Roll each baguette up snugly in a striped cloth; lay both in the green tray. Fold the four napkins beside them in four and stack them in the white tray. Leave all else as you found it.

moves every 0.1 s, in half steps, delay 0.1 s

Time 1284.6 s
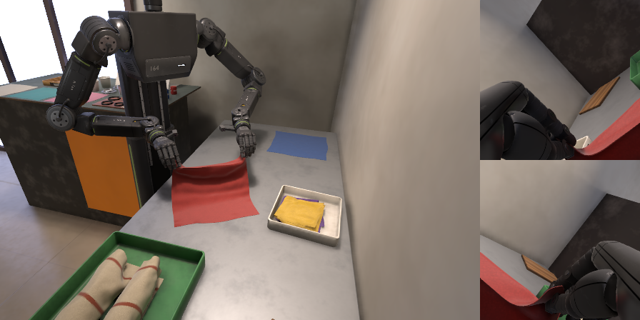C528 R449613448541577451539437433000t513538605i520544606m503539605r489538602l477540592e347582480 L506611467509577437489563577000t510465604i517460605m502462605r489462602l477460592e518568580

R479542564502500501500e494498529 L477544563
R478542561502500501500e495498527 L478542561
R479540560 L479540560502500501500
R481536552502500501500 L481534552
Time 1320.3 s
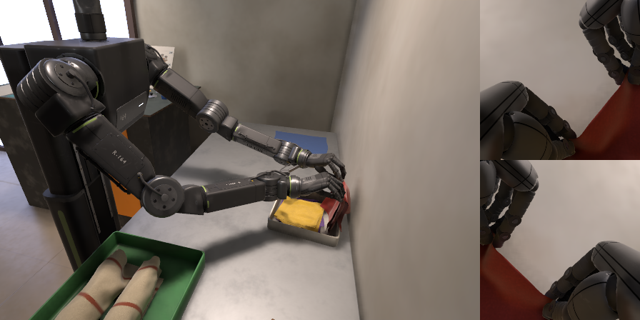C528 R572610405582556485557418505000t513532605i518544606m504545606r489538603l476540592e455593379 L581610427571555456462582542000t512465604i519456606m503456604r489461602l477460592e477580480

hold
R477506507499500502500 L476506509501500503500
R456518516501500505500 L455516517502500504500
R430532524504500509500 L427530529504500509500
R417538530505500515500 L413536533505500515500
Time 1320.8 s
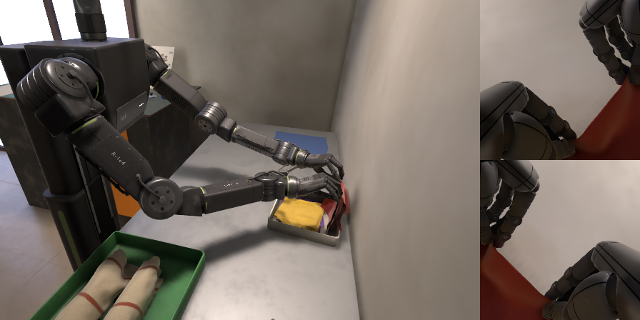C528 R570611406581557486558419505000t513532605i518544606m504545606r489538603l476540592e453595378 L579611428570557456461581542000t512465604i519456606m503456604r489461602l477460592e474584484

R423538529506500517500 L417538530506502517500
R437534523506500517500 L433534523506502517500
R461522514505500512500 L457526514504502514500
R480512507
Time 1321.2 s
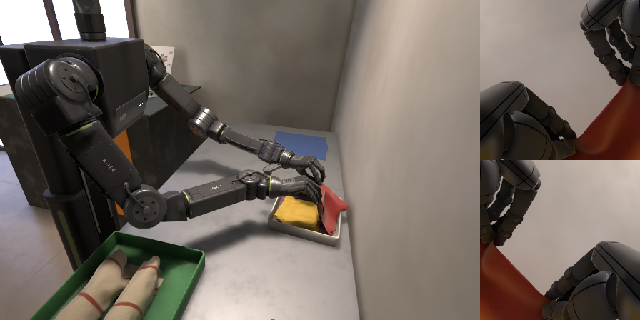C528 R557618410576564487565424503000t513532605i518544606m504545606r489538603l476540592e443602378 L566617433565564458454576545000t512465604i519456606m503456604r489461602l477460592e465593499

hold
L496500502502500501500
L497498501
hold
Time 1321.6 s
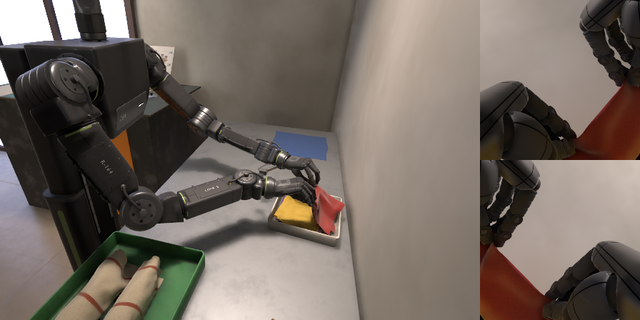C528 R555619411574566488567426502000t513532605i518544606m504545606r489538603l476540592e442603378 L564619434562566459451574546000t512465604i519456606m503456604r489461602l477460592e464593502

hold
hold
R495500501501500503500 L495500501501500503500
R491504504503500506500 L491504504501500505500
R483510506505500512500 L483510509504500509500
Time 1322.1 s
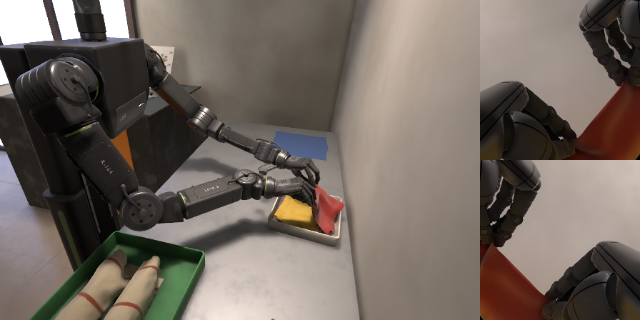C528 R555619411574566488567426502000t513532605i518544606m504545606r489538603l476540592e442603378 L563619434562567459451574546000t512465604i519456606m503456604r489461602l477460592e464593503

R476516509507500516500 L476516509505500515500
R470522512508500521500 L470522512508500521500
R467528513509498524500 L467526513509500524500
R466528515510498527500 L466528515512502528500
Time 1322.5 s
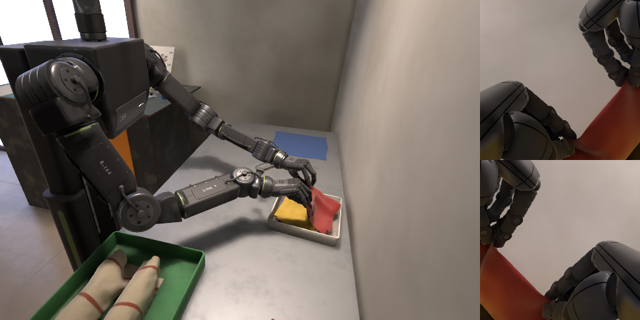C528 R552622413568573490573432499000t513532605i518544606m504545605r489538603l476540592e440603378 L560622435557572461445569548000t512465604i519456606m503456604r489461602l477460592e465591508

R467528513512500528500e499498490 L466530515511502529500
R470528512511500529500 L469528514512502530500
R472526509512500528500 L471526513511500529500
R477520507509500524500 L478520510509500524500
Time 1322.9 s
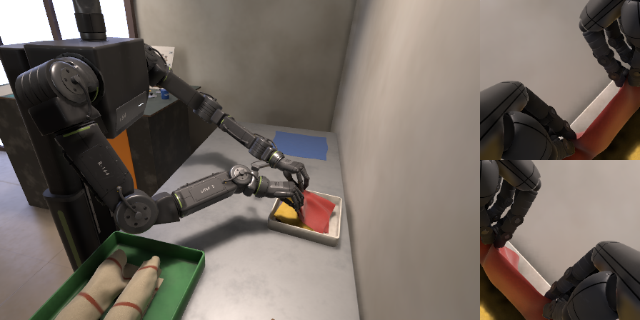C528 R546628415556583495583444496000t513532605i518544606m504545605r489538603l476540592e439604376 L555628437544583466436556552000t512464604i519456606m503456604r489461602l477460592e469583515

R483514506506500517500 L484514507508500518500
L489508503
hold
hold
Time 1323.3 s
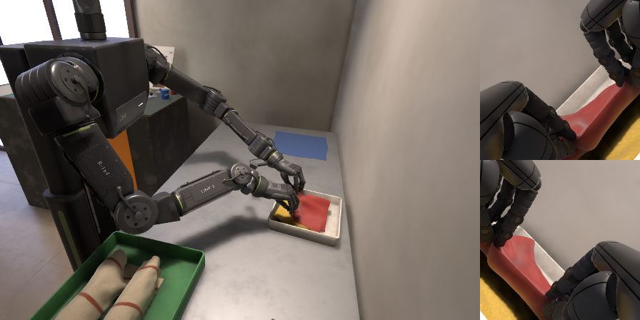C528 R543631417546589499589454494000t513532605i518544606m504545605r489538603l476540592e439603376 L551631439535589469430546554000t512464604i519456606m503456604r489461602l477460592e473577518

hold
R497500498502500504500 L496500500502500504500
R496504500503500506500 L495504501503500506500
R496506500504500509500 L495506501504500509500
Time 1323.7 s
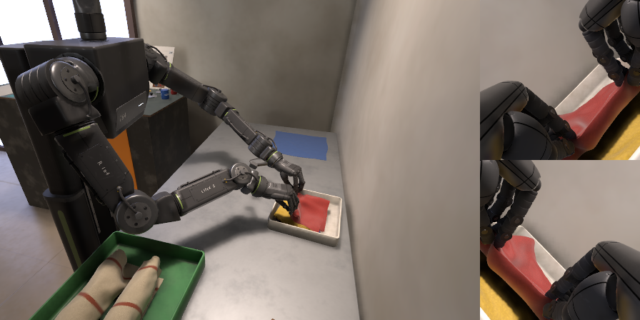C528 R543631417545589499589455493000t513532605i518544606m504545605r489538603l476540592e439603376 L551631439534589470429545555000t512464604i519456606m503456604r489461602l477460592e474576518

R495506501504500509500 L495506501504500509500
R496504500505500508500
L497500501502500504500
hold
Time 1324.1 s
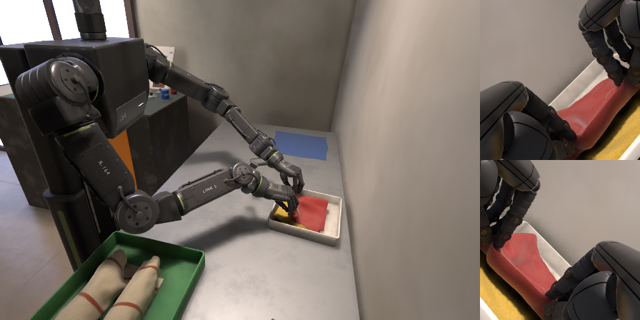C528 R542632417541591501591459492000t513532605i518544606m504545605r489538603l476540592e440603375 L551632439529591472427540555000t512464604i519456606m503456604r489461602l477460592e476573518

hold
hold
Rr500501500
Rt501517493i499491496m500497498r499505500l499504501 Lt502487494i498508496m501500500r500496500l499496500
Rt500502498i499503499m500505499r499511500l499510501 Lt501502499i499496499m501493501r500491500l499490501
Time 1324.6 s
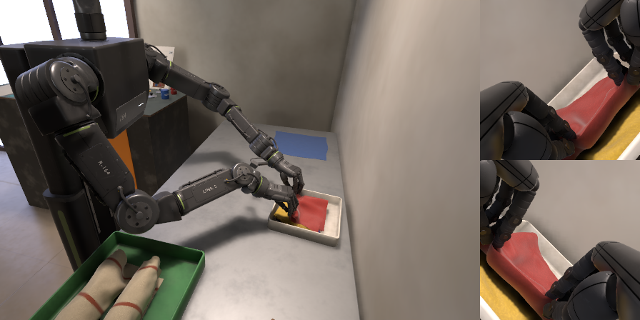C528 R542632417540592502591460492000t513532605i518544606m504545605r489538603l476540592e440603375 L550632439528592472427539556000t512464604i519456606m503456604r489461602l477460592e476573518

Rt500491500i499512500m500511500r499516500l500517500 Lt500513501i499488500m500488502r499484500l500484500
Rt500488500i499514500m500510500r501511500 Lt501515501i499488499m500489501r500489500
Ri500510499r501509500 Lt500512502r500491500
Rt500495500i500503499l501504499 Lt500505501m500498500r501495500l501496499
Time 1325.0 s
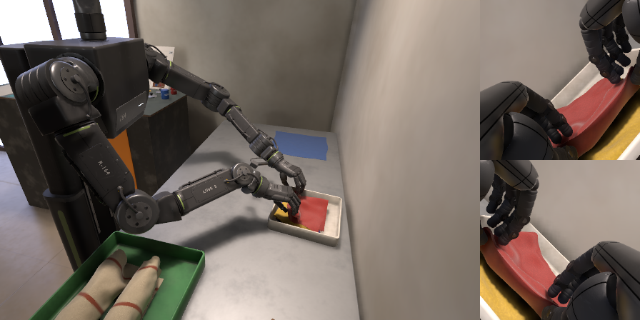C528 R542632417540592502591460492015t513526604i517554606m504555605r489553602l476555592e440603375 L550632439528592472427539556015t513474604i518447605m503445605r489448602l476445592e476573518

Lt500501500i500499500
hold
hold
Rt499501500
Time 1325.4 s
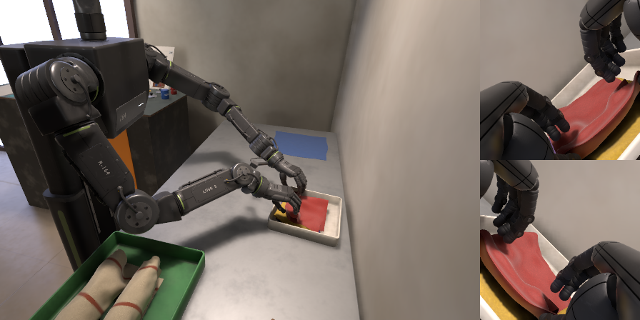C528 R542632417540592502591460492022t512522604i517557605m504557605r489557603l477559591e440603375 L550632439528592472427539556023t513478604i518443605m503443605r490443602l477441591e476573518

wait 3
R498494499 L498494499
R498488499499500502500 L498488499499500502500e512482500
R501476498 L501476498501500503500
R504468498501500503500 L504468498
R508462495502500504500 L506462497502500504500
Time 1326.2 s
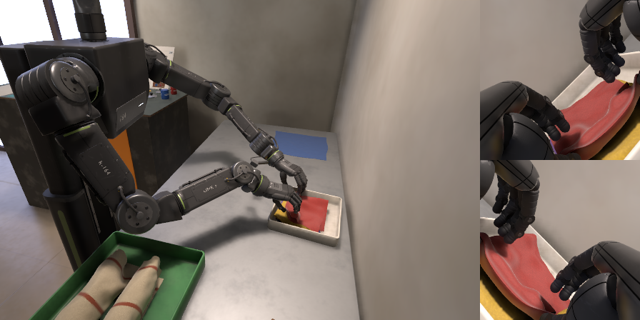C528 R542631417539592502592461492022t512522604i517557605m504557605r489557603l477559591e440603375 L551631439528592472427539556023t513478604i518443605m503443605r490443602l477441591e478571518

R508462495502500504500 L506462497
R505468496 L505466496502500504500
R502476497501500503500 L502476497501500503500
R501484498 L499486497
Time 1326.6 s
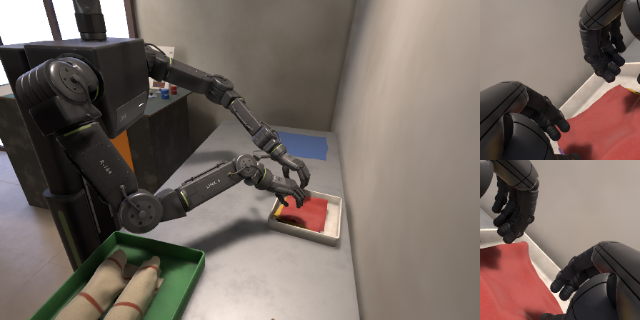C528 R543625416538593503592463492022t512522604i517557605m504557605r489557603l477559591e443601374 L552625439526593473426537556023t513478604i518443605m503443605r490443602l477441591e481564518

L498492499
hold
hold
hold
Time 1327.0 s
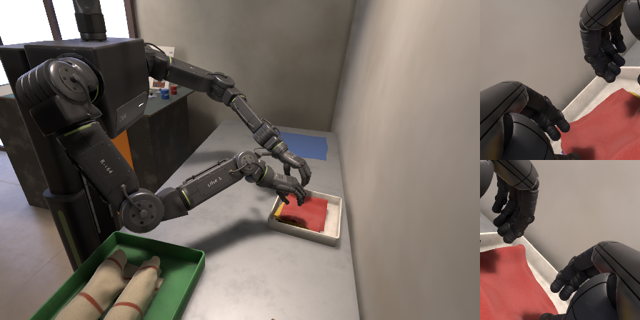C528 R544623416537593503593464492022t512522604i517557605m504557605r489557603l477559591e444601374 L552623439525593473426537556023t513478604i518443605m503443605r490443602l477441591e481563519

R495496497t500505500i500497500m500495500r500494500l500495500 L501496503500502500500t500495500i500503500m500505500r500505500l500504500
R490494494 L503496506500506500500
R481490489500502500500i500496500m500495500r500494500l500495500 L507494511500510500500i500504500m500505500r500505500l500505500
R474486485499502502500t500504500i500496500m500495500r500494499l500495500 L511490516500514500500t500496500i500504500m500505500r500505500l500504500
R467480481499504502500t500504500m500495500r500494500 L517488522501518498500t500496500m500505500r500505500l500504500
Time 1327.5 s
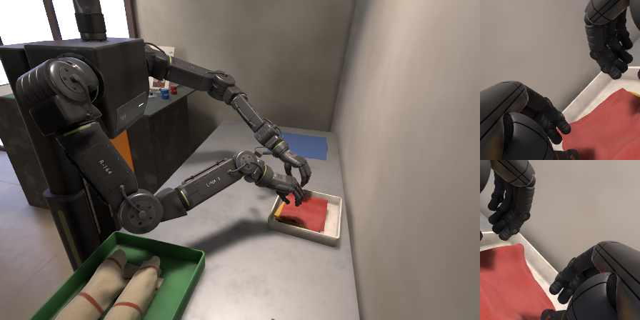C528 R543623416537593503593464492014t512527604i517554605m504552605r489551603l477554591e443601373 L553623440525593472427537558014t513474604i518446605m503448605r490448602l477445591e482561519

R460478477501504503500t500504500i500496500m500495500r500494500l500496500 L523486528499524497500t500496500i500504500m500505500r500506500l500504500
R457478475501506503500t500504500i500496500m500495500r500495500l500496500e480502472 L529486529499528497500t500496500i500504500m500505500r500506500l500504500
R454480471500506504500t500505500i500496500m500495500l500496500e478502471 L535488528500530496500t500496500i500504500m500505500r500505500l500504500
R456484472500506504500t500505500i500496500m500496500l500496500 L539490521501532494500t500496500i500504500m500504500l500504500
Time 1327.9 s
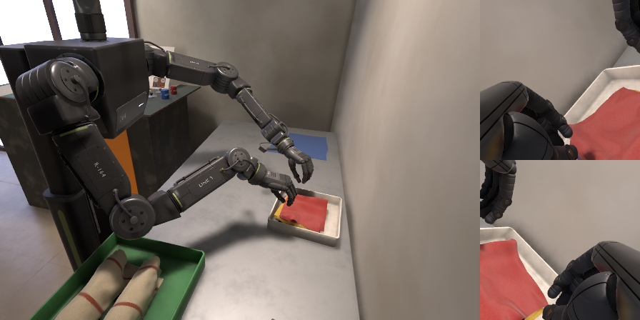C528 R537619412536593502593465489004t512531605i517549605m504546605r489544602l477549591e439602369 L557622444522592469436538567004t513469604i518451605m503454606r490455603l477451591e486552516

R460488474500504504500t500504500i500496500r500499500l500496500 L539492513500532493500t500496500i500504500l500504500
R466492480500504504500t500503500i500496500 L535496507500530493500t500496500i500504500l500503500
R472494484500504504500t500503499i500499500 L527498502500524493500t500499499i500502500
R478498490500504504500t501511496i500495498m500496498 L519500500501518494500t500493497i499504498m500502498e499540451
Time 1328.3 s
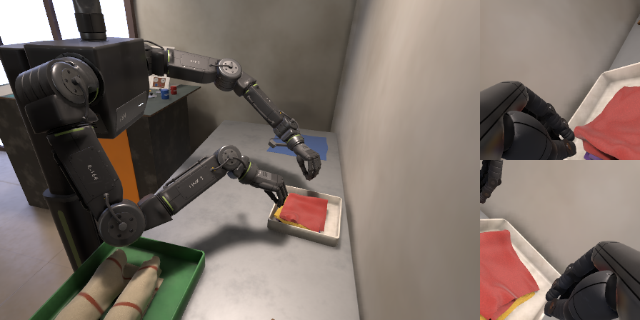C528 R530617408534594501593467487000t513535605i517545605m504543606r489542602l477544592e435603365 L563621446519592465450540577000t513465605i518455605m503458606r490457602l477455592e489549506

R483500493t501512496 L510500499500512496500t501485494i499508497m500505498
Rt500505498i500498499m500498499 L504502500t502484494i499508497m500505498
Lt501494499i500503499m500501500
Lt501499500i500502499
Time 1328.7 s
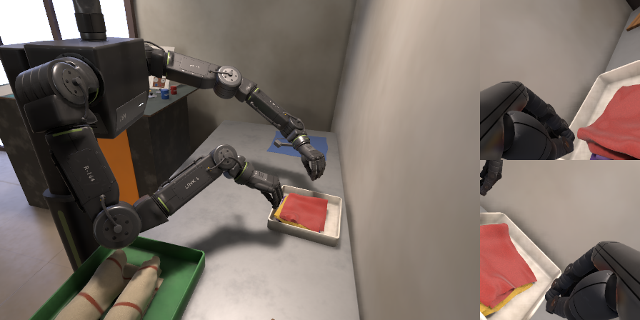C528 R527617406532595500594469485000t513538604i518545605m503542605r489542602l477544591e433603364 L566621446518591463458541581000t512461603i518455605m503459605r490458602l477456592e489554500

R498498499 Li500503499
Lt500497499
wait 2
L495496501
hold
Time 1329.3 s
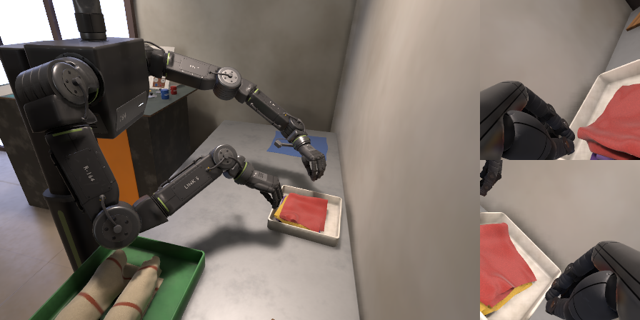C528 R527617406532595500594469485000t512537604i518545605m503542605r489542602l477544591e433603364 L567621446519591463458541581000t513463604i518455606m503459605r490458602l477456592e489555499

L495496501
L495496501
hold
hold
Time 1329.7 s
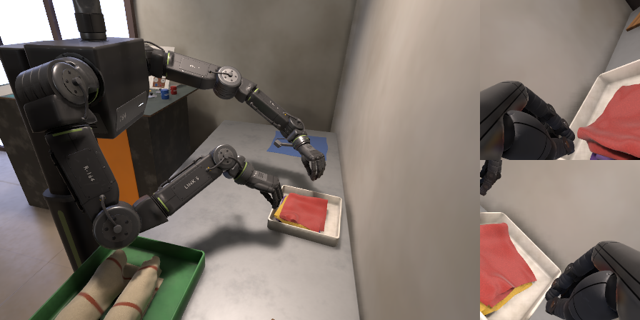C528 R527617406532595500594469485000t512537604i518545605m503542605r489542602l477544591e433603364 L566621446519591463458541581000t513463604i518455606m503459605r490458602l477456592e489554500

hold
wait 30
R503500502 L496500495502496501500
R510504503502498501500 L497504489502490501500
R519508507501498503500 L502510478502480501500
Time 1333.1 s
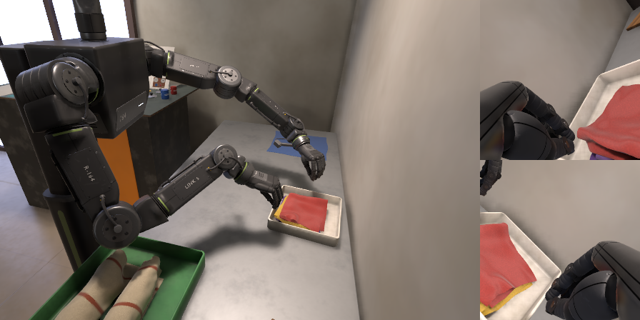C528 R528617406532595500594469485000t512537604i518545605m503542605r489542602l477544591e433603364 L566621446519591464457541581000t513463604i518455606m503459605r490458602l477456592e489554500

R528512507501496505500 L503514467502472501500e499512497
R536514510501494505500 L503518460502466501500
R541516510501494505500 L505518456502462501500
R541516513500494504500 L503520455502460501500
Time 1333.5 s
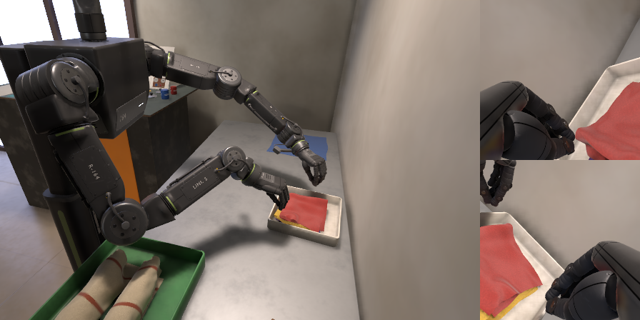C528 R533620407529596502595472487000t512537604i518545605m503542605r489542602l477544591e437602366 L568624441523592468445540573000t512463604i518455606m503459605r490458602l477456592e489555501

R540516512501494505500 L503520455502460501500
R535516511500494504500 L502522462502466501500
R532514509 L500526468502472501500
R524512510501498503500 L499528478502482501500
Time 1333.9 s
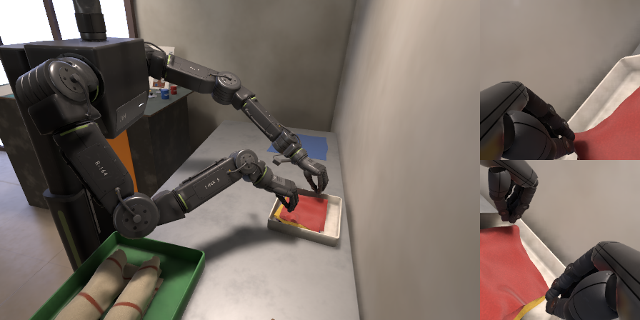C528 R539623410525597503596475491000t512537604i518545605m503542605r489542602l477544591e443600369 L569628434528592474430538560000t512463604i518455606m503459605r490458602l477456592e488559498

R518512508 L498530487
R516510509 L497530494
R513510510 L498532496501498498500m500503499r500504500l500502500
R511510509 L495530497t501489495i499507497m501505498l500504500
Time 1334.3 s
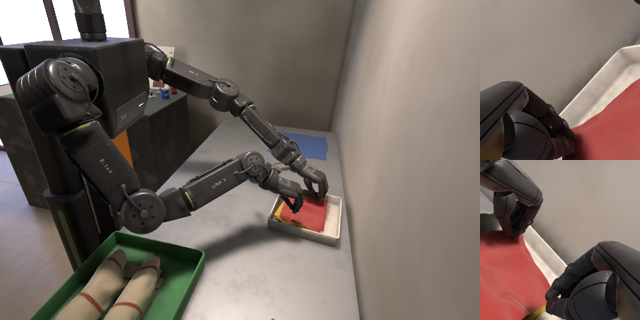C528 R543625411524597503597476491000t512537604i518545605m503542605r489542602l477544591e446599371 L569633432529593477426537556000t512463604i518455606m503459605r490458603l477456592e486564493

R509510508 L496530500t503481491i499512495m501507497
R508506507 L494522499t503478489i499513494m501507496
R504504505 L496516500t503480490
R502502501
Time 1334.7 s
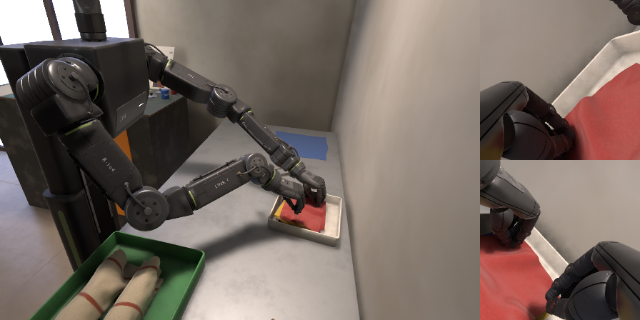C528 R545627412524597503597476491000t512537604i518545605m503542605r489542602l477544591e447599373 L569638431530593477426538556000t513459603i519456605m503461605r490461602l477460592e484568488

R500500500
hold
hold
hold
L495492501
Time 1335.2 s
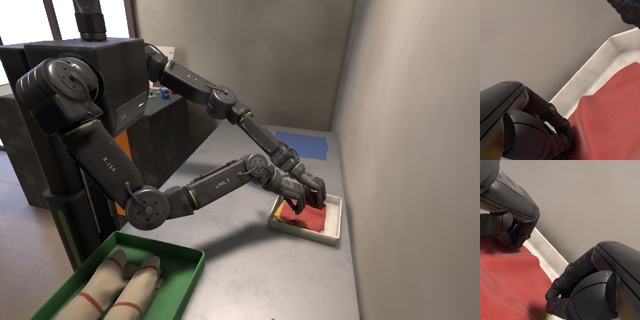C528 R545627412524597503597476491000t512537604i518545605m503542605r489542602l477544591e447598374 L569639431530593477426538556000t513458602i519456605m503461604r490461602l477460592e484569487

L494484503
L490472506
R497500501 L485462510501500503500
R497504501 L474460513502500504500
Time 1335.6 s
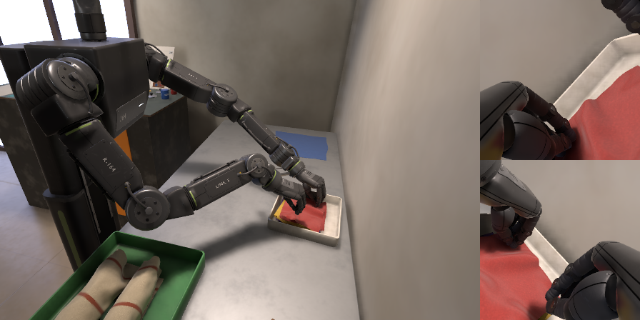C528 R545627412524597503597476491000t512537604i518545605m503542605r489542602l477544591e447598374 L569636431530593477426538556000t513458602i519456605m503461604r490461602l477460592e484568490

R497508501 L462468517505500508500
R497514501 L451480520509500512500
R497516501 L443490522511500516500
R498520499 L443502522511500516500
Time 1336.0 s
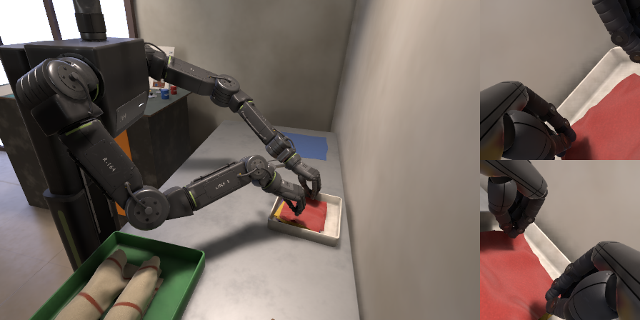C528 R545629413525597503597476491000t512537604i518545605m503542605r489542602l477544591e447599374 L563631434526595481424532557000t513458602i519456605m503461604r490461602l477460592e486562500

R498524499 L448510521510500515500t502488494i497509496m501502498r500496500l500496500
R498528499 L463518515507500511500t501496498i498505499m501500500
R497530501 L477524507t500502500i499502499m500498500
R498528499 L488530505i500503499m500499500
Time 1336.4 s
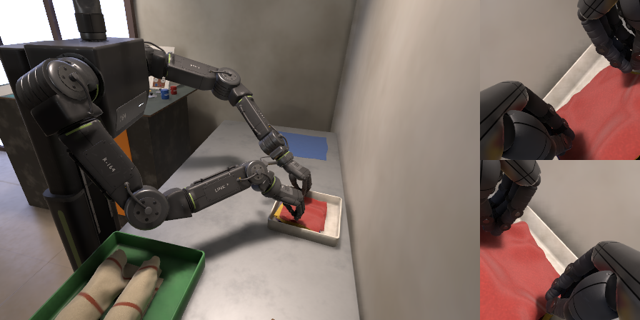C528 R545633413524597503597476491000t512537604i518545605m503542605r489542602l477544591e446599375 L555633437519597486422524558000t513459603i518454606m504460605r490458602l477457591e487556506

R498528499 L492530502t499501499
R498522499 L495524501t500497498i500505498m500502500r500504500l500504500
R497516501 L496516500t501488495i499510496m500505499
Rt501512495i499493497m500496498r500496500l500496500 L498508499t502481491i498513494m500506497
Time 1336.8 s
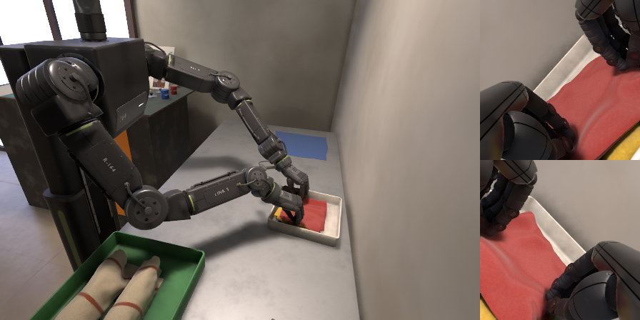C528 R545638412524597503597476491000t512537604i518545605m503542605r489542602l477544591e446600376 L554638438518597486422523558000t513461602i519455606m503461604r490459603l477458592e486559505

Rt503520491i499489496m500493497
Rt503523489i499488495 Li498513494
Rm501494497
hold
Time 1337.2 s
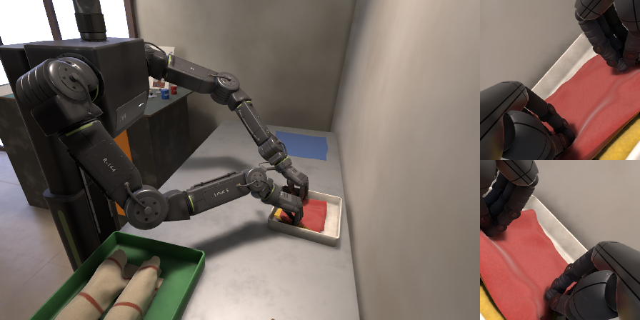C528 R545639413524597503597476491000t512542602i518545606m502540605r489538602l477540591e446600376 L555639438518597486422523558000t512457601i519456605m502462604r490461602l477460592e486560504

Ri498487494
R498494499t503517491 L496494502
R496486500501498498500e505494491 L495486501i497511495
R495474501e505494487 L492472505498498499500
R491460504499496497500 L490458506499494497500t504486493i498512495
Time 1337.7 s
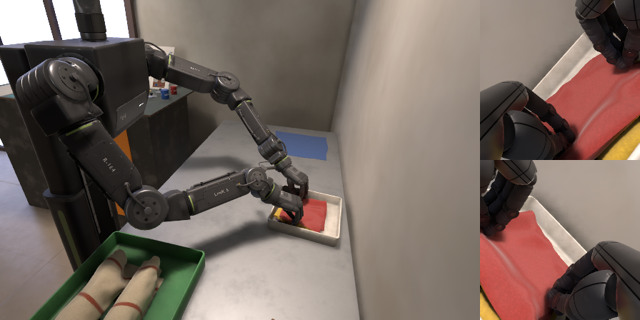C528 R545637413525597503597476491000t512543602i516547606m503540605r489538602l477540591e446600376 L554638438518597486422523558000t511456601i517456605m502462604r490462602l477460592e486560505

R487450511499494497500 L485448517498490496500
R482444519498494499500 L481442528498488496500e495474553
R477446531498492499500 L475446546498486496500
R473454542498490499500t503516492i501486494m501496497r500504500l500504500 L469454561498484499500
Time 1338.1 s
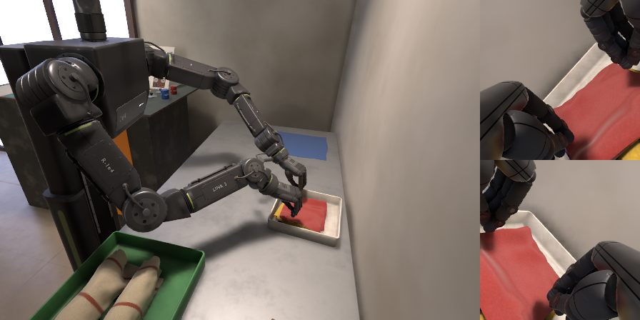C528 R543629415526597504596474494000t512543602i516547606m503540605r489538602l477540591e446599373 L552629441521597486419525553000t511455601i517455605m502461604r490462602l477460591e486557512

R468468551498490499500t503513494i501488495m501497498 L463466575498482499500t504492496i500510496m502502498r500496500l500496500
R464480560498488499500t501504497i500493498m500499499 L459478589500480500500t502500499i501505498m501500499
R461488565500488500500t500497500i498498500m499500500 L455488599500480500500t501506501i501502500m501499500
R461492570499488502500 L453494603499480502500i500502500e451492583
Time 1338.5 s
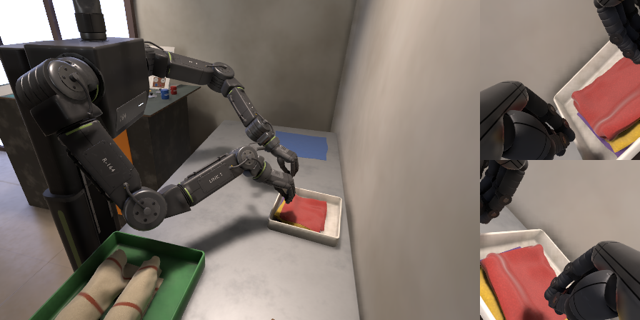C528 R538624423526596504596474501000t513542602i519546606m503541605r489542602l477544591e445600375 L547624454523597488414526544000t512456601i519454606m503460604r490458602l477457591e481555525

R461496570499488502500m501500500 L452498604501480503500
R460496572497488501500i500498499m501500500 L452498604501480503500
R459496569497488501500 L452498604502480501500
R459494569498488499500 L452498604502480501500
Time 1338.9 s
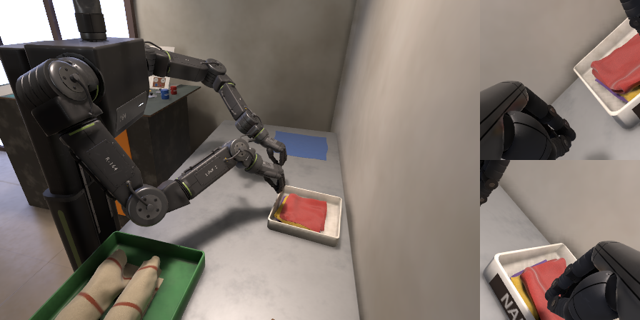C528 R532624435525597505596474508000t513540603i518546606m504540605r489542602l477544591e444601380 L539623472524597490409526534000t513459601i519454606m503461604r490458602l477456592e472554539

R459494569500488500500 L452496604502480501500i500502500
R461496570500488500500e501500531 L453496603501480503500t499503501e435482559
R461496570497488501500 L453496603499480502500t499503501e433478555
R462496568497488501500 L453496603500480500500t498503500e430478552
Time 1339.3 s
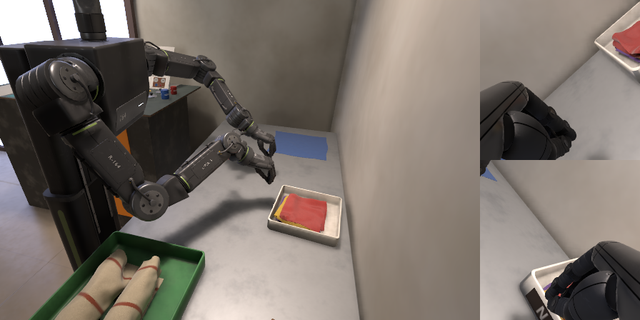C528 R526623447525597506596474514000t513540603i519547606m504540605r489542602l477544591e443602385 L531623489524597494406525523000t513459601i519455606m503461604r490458602l477456592e460552551

R460496567497488501500 L454498601502480501500i500501500m500498501e430478547
R461494565499490502500e502498532 L455498599502480501500t498503500e432478541
R465494559500490500500e513492522 L460496588502482501500
R471496550500492500500e523486509 L464496576500484500500
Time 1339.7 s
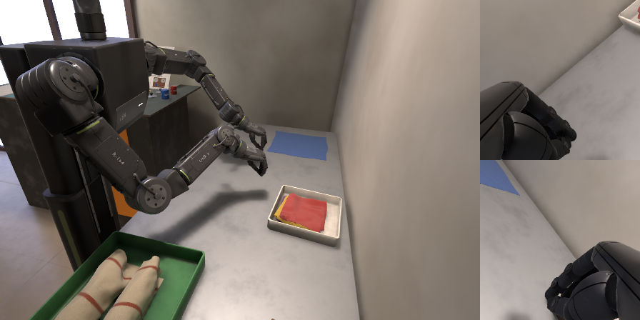C528 R519623459524597506595475521000t513540603i519547606m504540605r489542602l477544591e443602391 L524622507525597497404525512000t513460600i520455606m504461604r490458602l477456592e449548559

R477498540500492500500e527484502 L473496558500488500500
R482498527e523486500 L480498542500492500500
R488498516500496500500e519490500 L488498525t498503501
L492498514502498501500
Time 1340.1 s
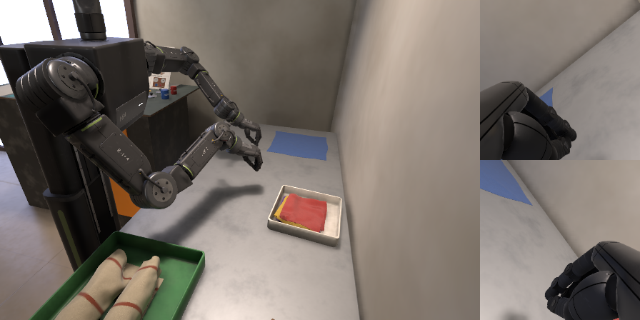C528 R516622466524597506594475524000t513540603i519547606m504540605r489542602l477544591e446600392 L520622517525597498403525506000t513460600i520455606m504461604r490458602l477456592e441545563

L495498504
hold
Rt499500499m499500500
hold
Rt499500500
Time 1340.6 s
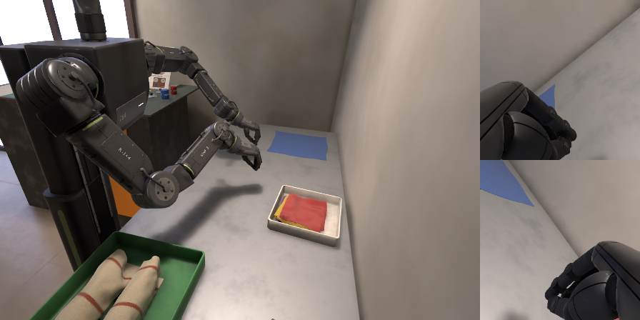C528 R515622466524597506594475525000t513540602i519546606m503540605r489542602l477544591e448600391 L519622518524597499403524505000t513460600i520455606m504462604r490458602l477456592e439545564

hold
L499498497
L500498496
hold
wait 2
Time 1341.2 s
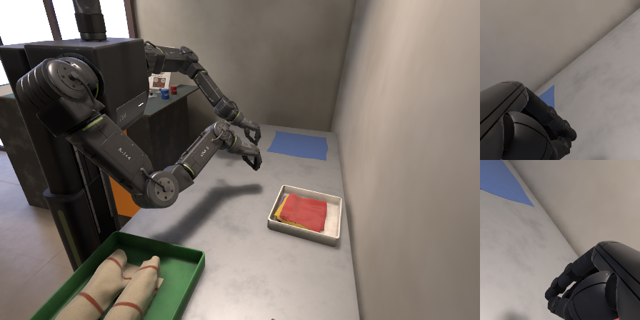C528 R515622466524597506594475525000t512540602i519546606m503540604r489542602l477544591e448600391 L520622518524597499403524505000t513460600i520455606m504462604r490458602l477456592e440545563

hold
Rm501500501 B500504499
Rm501500500 B501511497
B502520495
B502528493
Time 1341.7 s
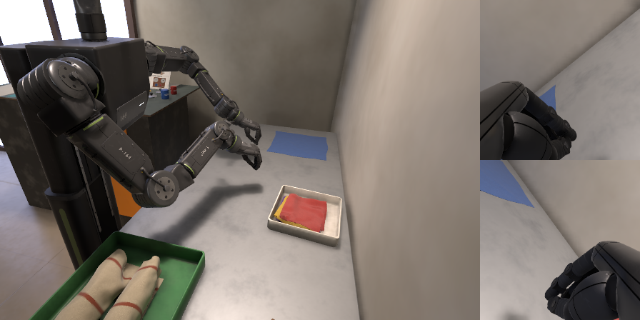C528 R516622468524597507594475524000t513539602i519546606m503540605r489542602l477544591e448600393 L521622519524597499403524506000t513460600i520455606m504462604r490458602l477456592e441545565

B503535491
R498498503 B504541490
B504546489
B505551487
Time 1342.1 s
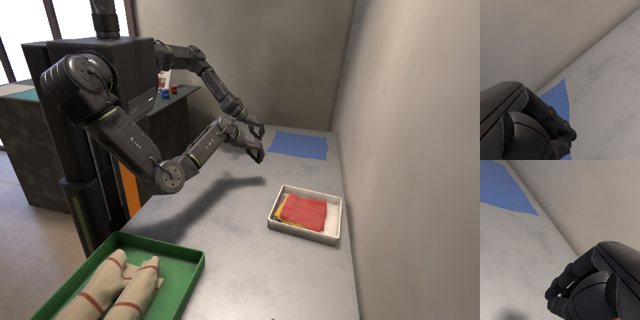C528 R520622481524597506594475522000t513540602i519546606m504540605r489542602l477544591e449599406 L526622532524597498403524509000t513460600i520455606m504462604r490458602l477456592e446545578

B505555486
B505559485
B505560485
B506560485
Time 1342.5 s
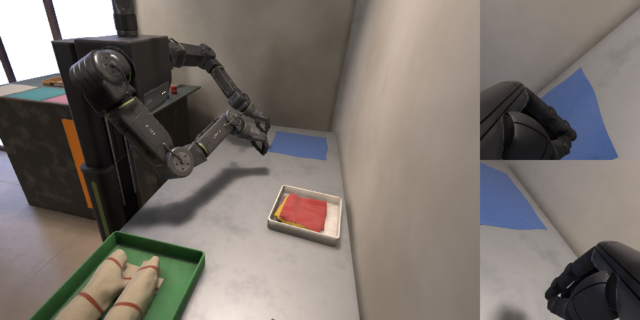C528 R526622500524597505595475518000t513540602i519546606m504540605r489542602l477544591e452599427 L534622550524597497404524513000t513460600i520455606m504462604r490458602l477456592e456545599

B506560485
B506558485
Rt500500499m500501500 B505555486
L497498498 B504551487
